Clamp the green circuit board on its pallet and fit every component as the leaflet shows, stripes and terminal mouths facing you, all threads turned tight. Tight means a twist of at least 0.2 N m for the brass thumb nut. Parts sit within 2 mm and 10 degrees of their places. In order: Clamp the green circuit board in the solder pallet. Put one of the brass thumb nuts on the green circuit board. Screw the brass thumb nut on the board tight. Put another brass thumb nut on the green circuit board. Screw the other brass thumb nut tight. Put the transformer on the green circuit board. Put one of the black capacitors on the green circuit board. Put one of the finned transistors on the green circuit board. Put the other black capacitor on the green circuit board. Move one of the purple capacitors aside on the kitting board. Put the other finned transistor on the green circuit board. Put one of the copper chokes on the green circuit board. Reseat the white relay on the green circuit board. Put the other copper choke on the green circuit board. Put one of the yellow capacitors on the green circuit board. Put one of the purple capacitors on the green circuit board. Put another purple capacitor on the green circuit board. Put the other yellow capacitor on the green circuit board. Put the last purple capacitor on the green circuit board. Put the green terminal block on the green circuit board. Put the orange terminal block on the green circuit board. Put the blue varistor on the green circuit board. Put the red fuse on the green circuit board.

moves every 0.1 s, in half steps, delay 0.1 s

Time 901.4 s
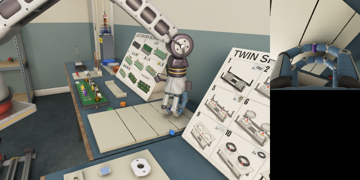C522 R540578397502600499560499580007t519487630i518510630m482506629r482494629e460462393

R500506500i500490495
R500506500
R500500500
hold
hold
hold
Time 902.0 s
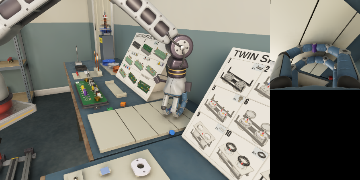C522 R540579397502600499560499580007t519487630i518511630m482506629r482494629e461463393

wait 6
Rt500505497i500493497m500494497r500506497
Rt500502499i500498499m500498499r500502499
Rt500499500i500501500m500501500r500499500
hold
Rt500499500m500501500r500499500
Rt500499500i500501500m500501500r500499500
Rt500496500i500503500m500503500r500497500
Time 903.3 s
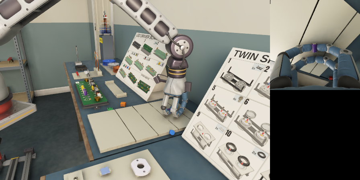C522 R540579397502600499560499580011t519486630i518512631m482508629r482492630e461463393

Rt500493500i500506499m500508500r500492500
Ri500505500m500508501r500491501
Rt500496501i500503500m500507501
hold
hold
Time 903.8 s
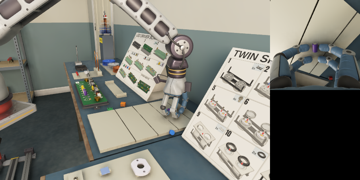C522 R540579397502600499560499580022t519479630i518518630m482515630r482484630e461463393

hold
hold
R500496500t500501500
R500480500
R500462500t500502500
R500448500t500503500
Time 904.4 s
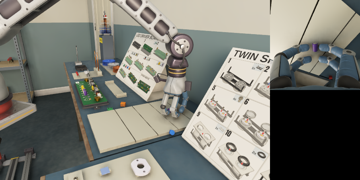C522 R540576397502600499560499580022t519480631i518518630m482517630r482483631e459461393

R498448501
R495472504
R493498504
R495506504
hold
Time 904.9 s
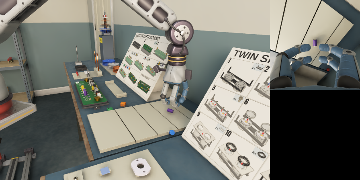C522 R539569397502600499560499580019t519482631i518518630m482517630r482483631e457457394

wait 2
Rt500497503i500502503m500503503r500497503
Rt500486511i500515512m500516512r500484512
Rt500467517i500536518m500536518r500463518
Rt500454513i500546513m500546513r500454513
Rt500461504i500539503m500539503r500461503
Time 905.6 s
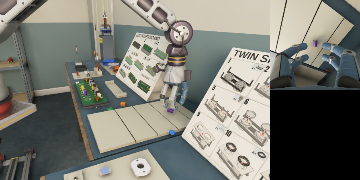C522 R539569397502600499560499580068t519458646i518543647m482542647r482457647e457457394

Rt500476498i500523498m500523498r500477498
hold
Rt500497499
Rt500501500
R500498500500508500500t500509500i500496500m500496500r500504500
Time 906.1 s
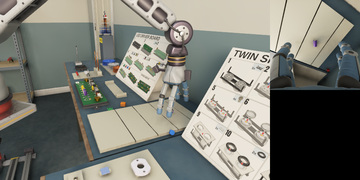C522 R539569397502600499560499580126t519426647i518574647m482574647r482426647e457457394

R500496500501520502500t500512500i500492500m500492500r500508500
R502494499501536504500t500511500i500490500m500490500r500510500
R502496499500552508500t500508499i500490499m500490499r500510499
R502498499501564510500t500505499i500490499m500490499r500510499
R502500501500570508500t500504500i500490500m500490500r500510500
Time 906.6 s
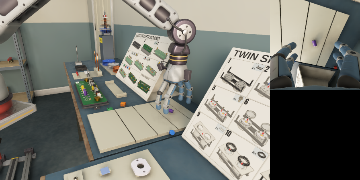C522 R539568397497600500585503553101t519442646i518559646m482559646r482441647e458459394

R502500499498574509500t500504500i500490500m500490500r500510500
R502500499499574511500t500506500i500489500m500489500r500511500
R502500499497574511500t500507500i500489500m500489500r500511500
R502500499494574510500t500508500i500488500m500489500r500511500
R502500501494574510500t500508500i500488500m500488500r500511500
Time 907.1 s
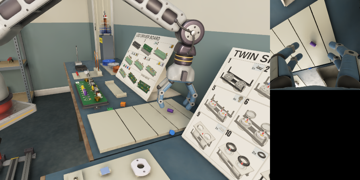C522 R539568398488599502599512488076t519451646i518543646m482543646r482456647e462464393

R502500499493574512500t500508500i500488500m500488500r500512500
R502500499493574512500t500508500i500489500m500488500r500512500
R502500501491574513500t500508500i500490500m500490500r500511500
R502500499489572513500t500509500i500495500m500495500r500505500
R502502499487572514500t500510500i500496500m500496500r500504500
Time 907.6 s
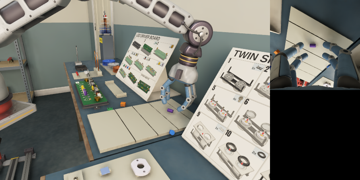C522 R540568398479598505567518428047t519464646i518528647m482528647r482472647e465471392

R502500499487572512500t500504500i500499500m500499500
R501502502485572513500t500503499i500492498m500492498r500508498
R501500502485570515500t500501500i500499500m500499500r500501500
R502502501485566515500t500504500r500499500
R502500499487558512500i500496499m500497499r500503499
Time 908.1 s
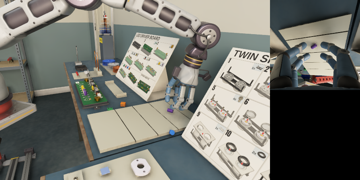C522 R540568398471595508508511401037t519471646i518524646m482524646r482476646e469477391

R502500499486550510500t500501500i500502500m500502500r500498500
R502500499488542510500i500501500m500501500r500499500
R502502501491534507500t500501500i500503501m500503501r500497501
R500500500495522504500
R500498500
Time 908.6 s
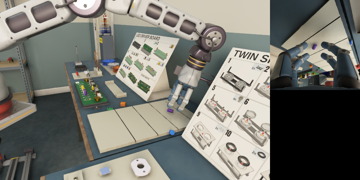C522 R540568398467594510473501404036t519473646i518525646m482525646r482475647e470481391

Ri500501500
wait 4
Rm500501500r500499500
Rt500492503i500508502m500509502r500492502
Rt500480504i500523504m500524504r500479503
Rt500463502i500538502m500538502r500463502
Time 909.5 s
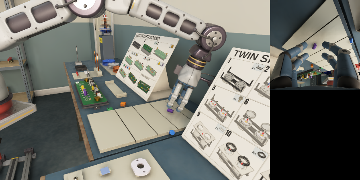C522 R540568398467594510472500404054t519465649i518535649m482535649r482466649e470481391

Rt500465499i500538498m500538498r500464499
Rt500476497r500476497
Rt500488497i500513496r500486496
Rt500494498i500505498m500504498r500493498
Rt500496499m500502499
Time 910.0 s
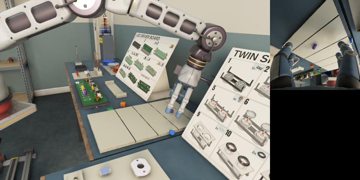C522 R540568398467594510472500404126t519427647i518573647m482573647r482428647e470481391

hold
R500500500500498500500t500507500i500497500m500498500r500502500
R499500504503484497500t500511500i500494500m500494500r500506500
R500500506509468493500t500511500i500491500m500491500r500509500
R499498511514450490500t500509500i500490500m500490500r500510500
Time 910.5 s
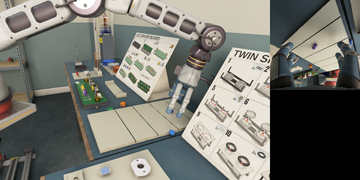C522 R540568399468594509484504401115t519436647i518567647m482567647r482433647e470480391

R499498513517438487500t500507500i500490500m500490500r500510500
R498498515517432485500t500505500i500490500m500490500r500510500
R496498514517428485500t500504500i500489500m500490500r500511500
R493498512517426485500t500505500i500489500m500489500r500511500
R493498510515424487500t500506499i500489499m500489499r500511499
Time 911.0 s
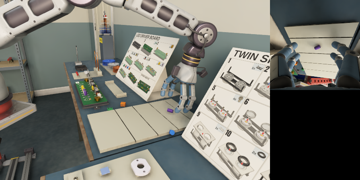C522 R540567402476597507545517413089t519445647i518551647m482551647r482449647e466473394

R493498510513424488500t500507499i500489494m500489495r500511495
R493498510513424488500t500507499i500489489m500489490r500511490
R490498507513424486500t500508498i500489487m500489487r500510487
R489500505511424487500t500509494i500490490m500490489r500510489
R489500505509424489500t500509491i500490494m500491493r500510493
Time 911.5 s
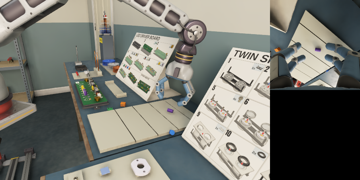C522 R537567404483598504589517458061t519456645i518534634m482534635r482466635e463466395

R488500503507424490500t500509488i500490498m500490497r500510497
R487500499507424490500t500509490i500494499m500494499r500506499
R487500499507424490500t500509494i500495500m500495500r500505500
R487504498506424490500t500507498i500496500m500496500r500504500
R489502497504426491500t500506500
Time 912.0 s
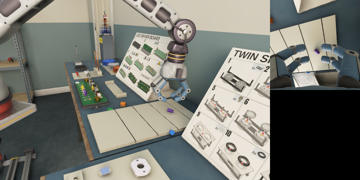C522 R534567404492600502594507534033t519473631i518522631m482523631r482477631e457458396

R491502496502430491500t500505500
R493502496502436491500
R494504493502446493500t500503498i500496498m500496498r500504498
R494506493501458496500t500501500i500500499m500499500r500501500
R497514497499474496500i500499500m500499500r500501500
